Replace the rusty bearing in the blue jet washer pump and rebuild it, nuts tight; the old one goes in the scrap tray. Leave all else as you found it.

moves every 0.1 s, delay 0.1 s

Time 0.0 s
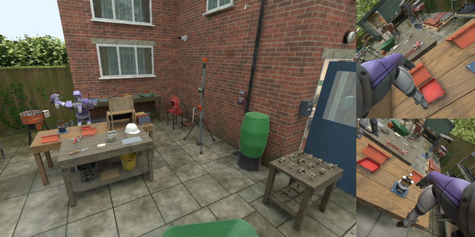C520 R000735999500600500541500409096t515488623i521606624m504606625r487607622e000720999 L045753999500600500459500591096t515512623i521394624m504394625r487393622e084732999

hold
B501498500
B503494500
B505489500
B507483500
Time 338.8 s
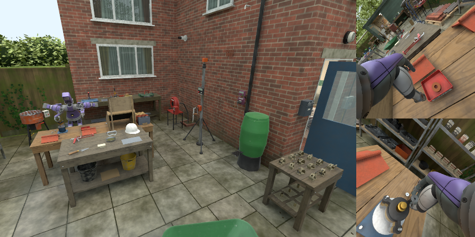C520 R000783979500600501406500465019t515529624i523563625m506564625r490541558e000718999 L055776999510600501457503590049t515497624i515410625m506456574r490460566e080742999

R500500500499511500500t500499500i500502500m500502500
R500500500500468500500t500499500i500503500m500502500e485494503
R499500501500448500500t500498500i500503500m500503500
R500500501500443500500i500501500
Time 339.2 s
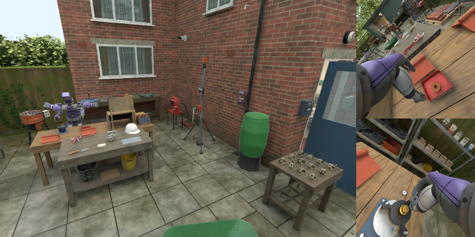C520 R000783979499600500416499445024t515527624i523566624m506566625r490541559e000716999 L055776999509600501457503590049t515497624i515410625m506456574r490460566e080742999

R500500500500443499500
R500500500500444499500t501504500i500501501m500498501r500500507e447521501
R500500500500444500500t501505500i500498501m500497501e444534501
R500500500500443500500t501505500m500496501r500500505
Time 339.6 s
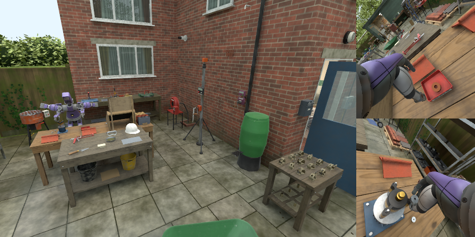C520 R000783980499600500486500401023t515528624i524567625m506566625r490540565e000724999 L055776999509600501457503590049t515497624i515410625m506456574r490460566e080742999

R499500500500444499500t500499500i500496500m500495500e445535513
R499500499500452499500t499499500i500495500m500499500
R499500499500491500500t500507498i500498499m500497498
R500501500501532500500t501515496i499496498m500495497r500500497
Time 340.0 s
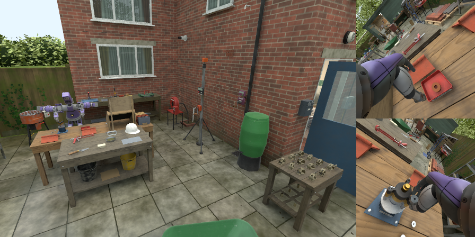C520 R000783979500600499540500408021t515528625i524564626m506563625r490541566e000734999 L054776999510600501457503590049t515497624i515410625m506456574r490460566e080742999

R502501500500552500500t501517495i499495498m500494497e545481483
R501500499500557500500t503517495i499493498m500492497r500500497e554477485
R500499499500558500500r500500497
R500500499500558501500e553487491
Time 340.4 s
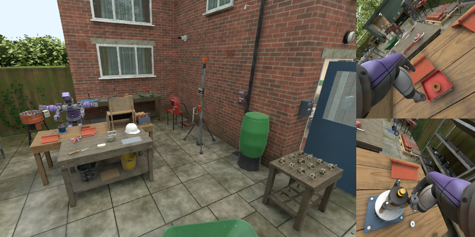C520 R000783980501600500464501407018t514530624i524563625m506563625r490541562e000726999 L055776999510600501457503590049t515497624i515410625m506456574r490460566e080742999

R500500499500558501500t504517495r500500497e551482498
R500500499500558501500t503513497i499495499m500494498e547475505
R500500500500558501500t501505499i500498500m500498500r500500501e542478508
R500499499499549501500t500499500i500501500m500501500e531488506
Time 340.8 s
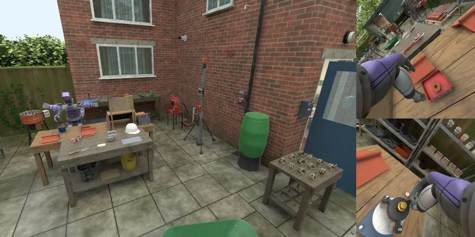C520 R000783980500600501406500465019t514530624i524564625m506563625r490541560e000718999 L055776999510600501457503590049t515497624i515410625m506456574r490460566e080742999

R500500499499511501500t500499500i500501500m500501500
R499500500500468500500t500498500i500502500m500502500
R499500500501448500500t500498500i500503500m500502500
R500500500500444500500t500498500m500503500
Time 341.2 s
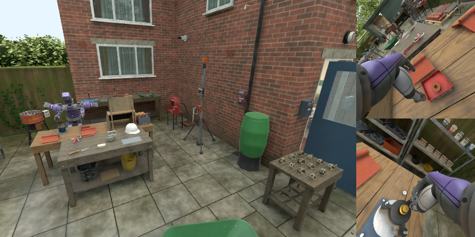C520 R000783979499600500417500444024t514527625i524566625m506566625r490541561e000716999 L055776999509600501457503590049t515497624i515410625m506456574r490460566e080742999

R500500500500445499500
R500500501500444500500t500499500e448521500
R500500501500444500500t500499500i500501500r500500502e444535500
R499500500500444500500t501504500i500498500m500497500r500500505
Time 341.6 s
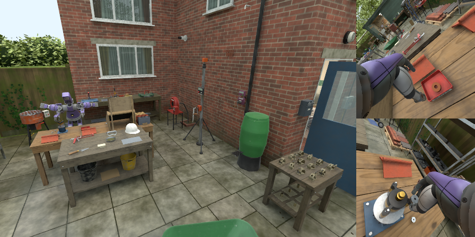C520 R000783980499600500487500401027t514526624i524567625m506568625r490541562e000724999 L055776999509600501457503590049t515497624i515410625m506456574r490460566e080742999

R499500499500445500500t501506500i500496500m500495500
R500500499500449499500m500495500
R499500499500467499500t500500499i499496500m500495500
Rt499504499i499500500m500498499
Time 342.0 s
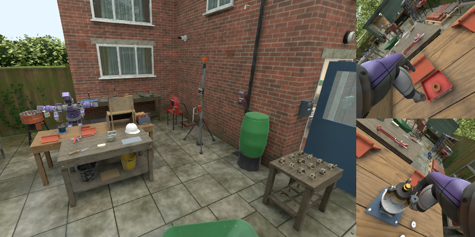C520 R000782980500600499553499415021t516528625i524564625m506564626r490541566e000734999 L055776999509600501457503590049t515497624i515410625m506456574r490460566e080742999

Rt499511497i499497499m500496498r500500498
Rt500518495i499494498m500494497r500500497
R500500500501504500500t501514497i499496499m500496498
R500500500501523500500t501514496i499495499m500495498r500500497
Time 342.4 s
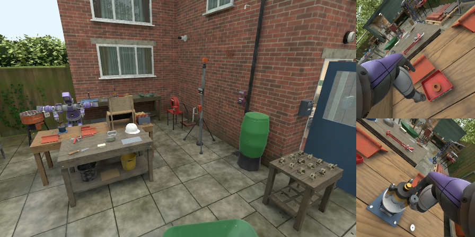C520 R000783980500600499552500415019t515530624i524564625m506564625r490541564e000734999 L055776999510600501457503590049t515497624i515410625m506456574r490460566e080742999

R501501499500544500500t501512497r500500497e535480486
R501501499500554500500
R500500499500557501500t501513496i499494498r500500497e554480484
R500501499500557501500t502515495m500493497
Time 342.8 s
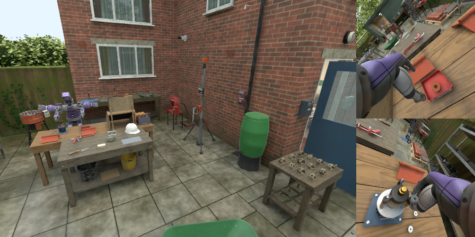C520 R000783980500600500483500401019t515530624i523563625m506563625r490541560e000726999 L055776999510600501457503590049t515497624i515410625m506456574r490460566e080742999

R500501499500557501500t502517495i499493498r500501497e553491490
R500500500500557501500r500501497e549486497
R500500500500557501500t501513496i499495498m500495498r500500498e545479504
R500500500500557501500t500504499i500498499m500498499r500499501e541480507
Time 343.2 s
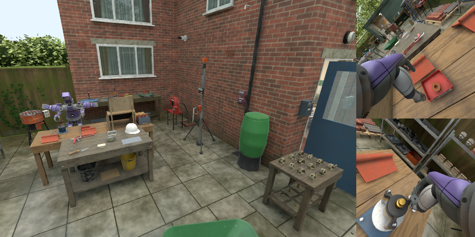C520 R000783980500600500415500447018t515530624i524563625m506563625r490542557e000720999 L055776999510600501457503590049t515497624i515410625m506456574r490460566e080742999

R500500500500549500500t500499500i500501500m500501500r500499502e529489505
R500500500500509500500t500499500i500501500m500501500
R499500500500468500500t500498500i499502500m500501500
R499500500500447500500t500498500i500502500m500502500
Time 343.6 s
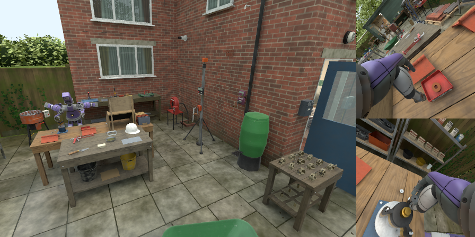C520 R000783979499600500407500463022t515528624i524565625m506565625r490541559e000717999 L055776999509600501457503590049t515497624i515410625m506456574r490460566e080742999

R500500500500443500500t500497500i500502500m500503500
R500500500500443500500
R500500500500444499500t500504500i500499500m500497500r500500507e448521501
R500500501500443499500t500506500i500497500m500495500e442533502
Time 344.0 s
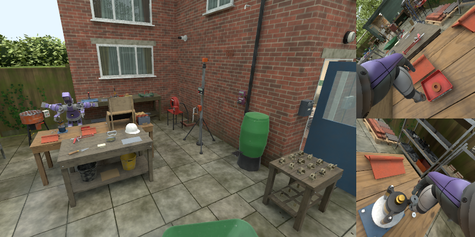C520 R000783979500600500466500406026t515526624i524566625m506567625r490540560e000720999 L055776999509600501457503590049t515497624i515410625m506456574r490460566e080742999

R500500500500444500500e443540505
R500500500500445500500t500501500i500497501m500501500
R499500499500452499500i500496501m500501500
R499500500500490499500t500504499i500500499m500498499
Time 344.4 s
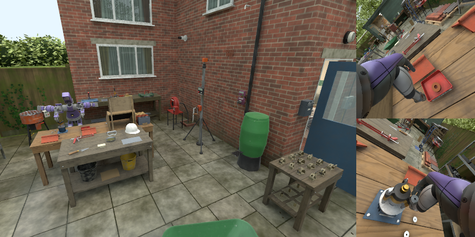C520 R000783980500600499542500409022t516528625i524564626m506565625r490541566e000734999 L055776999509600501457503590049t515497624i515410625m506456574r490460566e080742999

R499501499500532500500t500511497i499497498m500494498r500500499e524487490
R501501500500552501500t501517495i499494497m500492497r500500497
R501500499500556501500t502514496e554480484
R501500499500557500500t503515496r500500497e555481488
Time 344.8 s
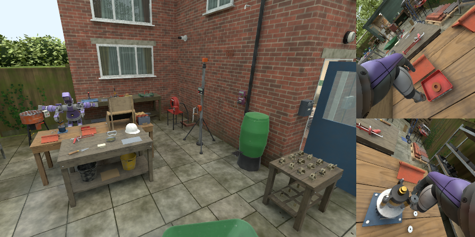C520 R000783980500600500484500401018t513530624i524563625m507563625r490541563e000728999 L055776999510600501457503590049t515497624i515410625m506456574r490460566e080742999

R500499499500558500500t504517495i499494498m499492497r500500497e552485492
R500500499500557501500e550483498
R500500500500558502500t503513496i499495499m500494498e547480503
R500499500500558501500t501504499i500499500m500498500r500500501e541481506
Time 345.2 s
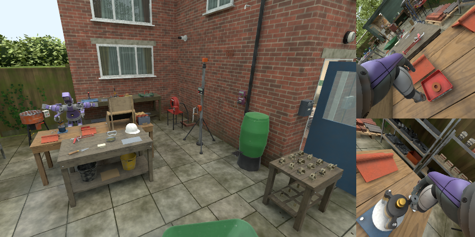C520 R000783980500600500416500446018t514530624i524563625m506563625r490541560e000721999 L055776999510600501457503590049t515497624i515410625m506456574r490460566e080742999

R500499499500550501500t500499500i500501500m501501500e531487506
R500499499500512501500t500498500i500501500m500502500e511489506
R500500500500469500500t500498500i500502500
R499499501500447500500t500498500i500503500m500502500e470491505
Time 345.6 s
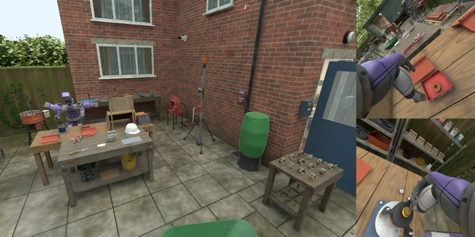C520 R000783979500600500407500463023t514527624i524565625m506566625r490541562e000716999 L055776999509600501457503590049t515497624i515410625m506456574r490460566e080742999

R499500501500444500500t500498500i500503500m500502500
R500500500500444500500t500498500i500501500r500500501e454511500
R501500500500443499500e445528497
R500500500500444499500t501499500i500501500m500501500r500500503e442539499
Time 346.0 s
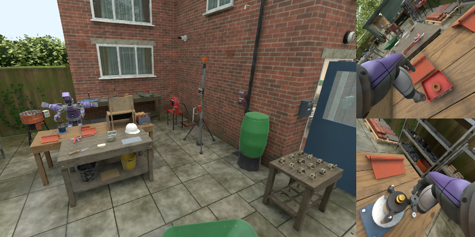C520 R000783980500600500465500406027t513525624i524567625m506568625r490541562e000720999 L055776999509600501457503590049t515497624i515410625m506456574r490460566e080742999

R499500500500443500500t502503500i500499500m500497500r500500504
R499500500500444500500t501505500i500497500m500495500
R499500500500448499500t501505500m500495500
R499500499500466499500t500504500i500497501m500499500
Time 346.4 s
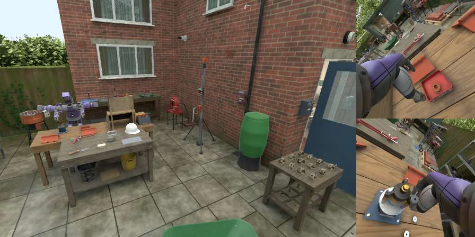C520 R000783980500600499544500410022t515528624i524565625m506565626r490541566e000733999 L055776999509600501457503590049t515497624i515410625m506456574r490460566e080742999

R500500499500488499500t500499500i500496501
Rt500504499i499499500m500497499
Rt501511497i499497498m500494498r500500498
R499501500501504500500t502518495i499496498m499492497r500500497
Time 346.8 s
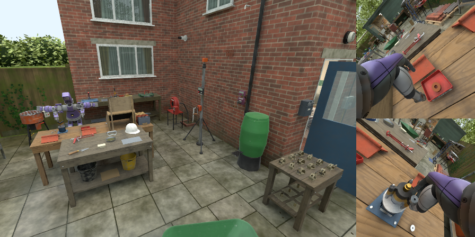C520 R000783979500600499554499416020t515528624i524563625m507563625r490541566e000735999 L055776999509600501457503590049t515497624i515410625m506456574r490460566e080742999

R500501500501523500500t502518495i499495498m499492497
R501501500500544501500t501515496r500500497
R501501499500555501500i499494498r500500497e549478482
R500500499500556500500t501516495i499493498
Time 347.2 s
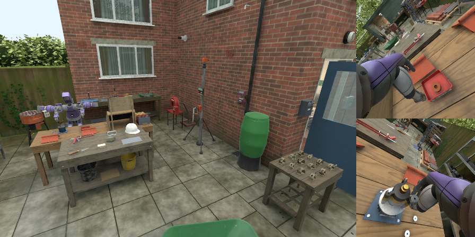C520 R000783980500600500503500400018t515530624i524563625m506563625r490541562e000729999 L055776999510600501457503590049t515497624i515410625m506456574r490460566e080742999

R500500499500557500500t502517495m500491497r500500497e554486487
R500501499500557501500e553485492
R500501500500557502500r500501497e551479499
R500500500500556501500t501513497i499496499m500494498e545479504
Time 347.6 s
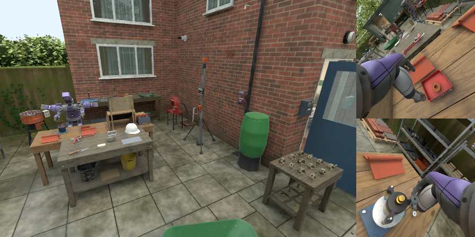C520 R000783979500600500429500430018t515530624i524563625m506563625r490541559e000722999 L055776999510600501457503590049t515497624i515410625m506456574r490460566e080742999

R499500500500557501500t500504499i500498499m500498499r500500501e539484505
R500500500500549501500t500499500i500501500m500501500e531486507
R500500500500511500500t500499500i500501500
R500500500500469500500t500499500i500502500m500502500
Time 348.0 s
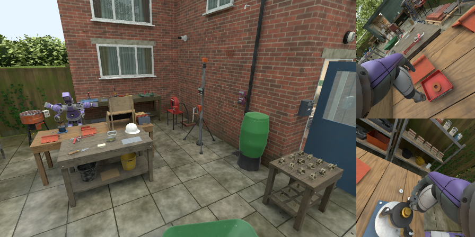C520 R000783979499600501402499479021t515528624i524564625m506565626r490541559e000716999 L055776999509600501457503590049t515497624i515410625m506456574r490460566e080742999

R499500500500448500500t500498500i500502500m500502500
R500500500500444499500t500497500i500503500m500503500
R500500500500443499500t500497500i500501500e452510501
R500500501500443499500t500504500i500499501m500497500r500499507e447525499
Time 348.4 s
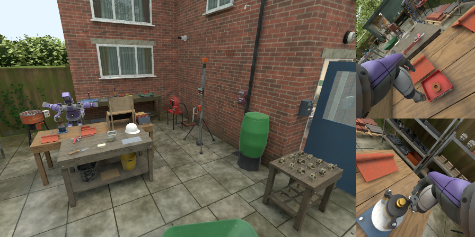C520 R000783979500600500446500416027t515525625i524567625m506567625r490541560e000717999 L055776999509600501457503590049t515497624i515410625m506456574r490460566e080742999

R500500501500443500500t500507500i500497501m500495500e443536500
R500500500500443500500i500496500m500495500e442540505
R499500499500445499500t500502499i500499499m500499499
R499500499499452499500t500508498i499497499m500496498r500500499
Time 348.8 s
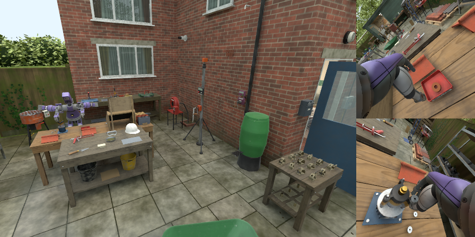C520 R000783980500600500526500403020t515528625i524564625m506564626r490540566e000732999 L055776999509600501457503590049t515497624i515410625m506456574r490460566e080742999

R500500500499489500500t501515495i499495498m500494497r500500497
R500500500500531500500t500518494i499492498m500493497e526487490
R501501499501553500500t500514496i499493499m500494498r500500497
R501500499500558500500t501515495i499493498m500493497r500500497e554478484
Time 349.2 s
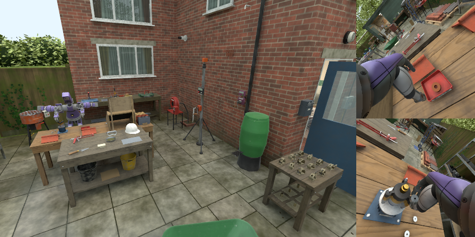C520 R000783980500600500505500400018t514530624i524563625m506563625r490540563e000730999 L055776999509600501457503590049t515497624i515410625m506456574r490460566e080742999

R500500499500558501500t502516495r500500497e556479488
R500500499500557501500r500500497e553483493
R500500500500559501500t503517495r500500497e551482498
R499500500500558501500t503513496i499496499m500495498e545481503
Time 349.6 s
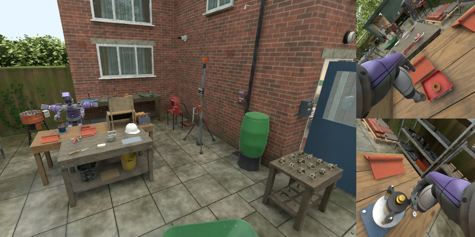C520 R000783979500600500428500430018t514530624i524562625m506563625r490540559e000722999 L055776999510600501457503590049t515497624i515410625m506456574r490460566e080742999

R499500500500557501500t501504499i500498499m500498499r500500501e540482506
R500499500500549501500t500499500i500501500m500501500r500500502e530491504
R500499500500509500500t499499500i500501500m500501500
R499500500500468500500t500498500i500502500m500501500e485494503
